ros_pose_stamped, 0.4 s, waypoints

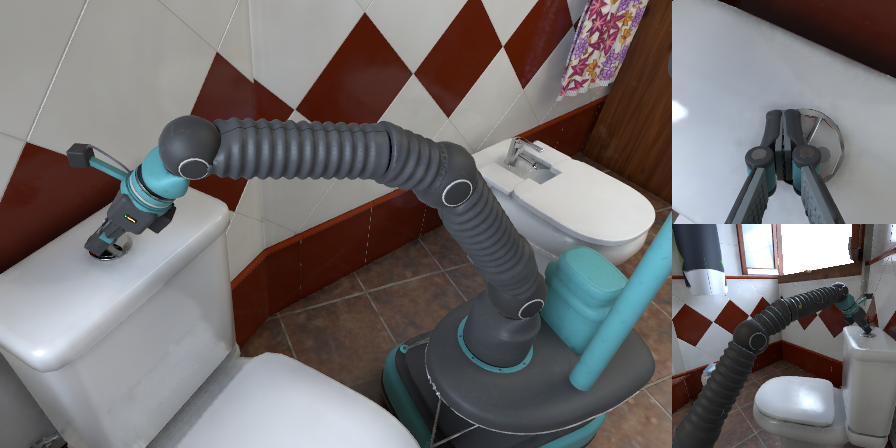R 823 -107 798, 64 -26 -73, -38 -93 0, 0. Camera 723 511 1307, -31 -69 -65, -93 37 5
pose: {position: {x: 0.8229, y: -0.1074, z: 0.7977}, orientation: {x: 0.912, y: -0.179, z: 0.362, w: 0.070}}
gripper: {position: 0.0000}

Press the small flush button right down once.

pose: {position: {x: 0.8150, y: -0.1148, z: 0.8202}, orientation: {x: 0.916, y: -0.179, z: 0.352, w: 0.070}}
gripper: {position: 0.0004}
